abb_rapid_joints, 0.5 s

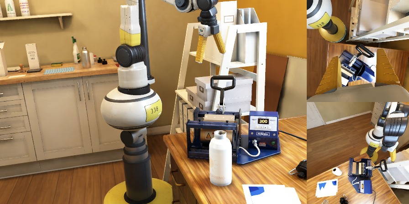R joints 3 5 114 15 95 25, 459 48 363, -8 26 -96, 46 87 20, 111. Torso joints 131. Camera 1022 -1221 574, -56 78 -28, 82 56 -7
MoveAbsJ [2.6,5.0,113.7,15.0,95.0,24.8], vmax, fine, tool0;
g_MoveTo 110.9;
Set_torso [131.1];

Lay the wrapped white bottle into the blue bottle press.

MoveAbsJ [19.0,16.0,115.3,24.8,100.7,29.4], vmax, fine, tool0;
